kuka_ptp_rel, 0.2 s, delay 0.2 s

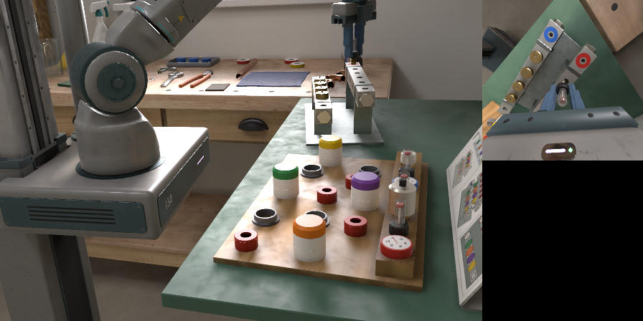R joints -40 50 23 57 -18 76 -78, 476 510 167, 0 1 -100, 67 75 1, 24. Torso joints 550. Base. Camera 484 -824 397, -21 91 -36, 98 21 -6

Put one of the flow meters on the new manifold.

PTP_REL {A1 -0.01, A2 0.74, A3 -0.09, A4 0.21, A5 -0.05, A6 -0.87, A7 0.16}
GRIP(0.0)
